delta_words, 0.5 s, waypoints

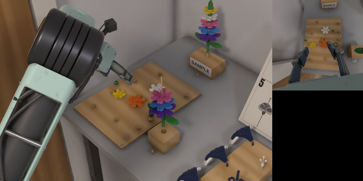R -98 786 959, 30 84 45, 84 -1 -54, 69. Base. Camera 919, -4 66 75, 100 6 0

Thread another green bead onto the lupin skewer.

R left 18 down 72 away 113 tipaway 2 ccw 6 tipright 1
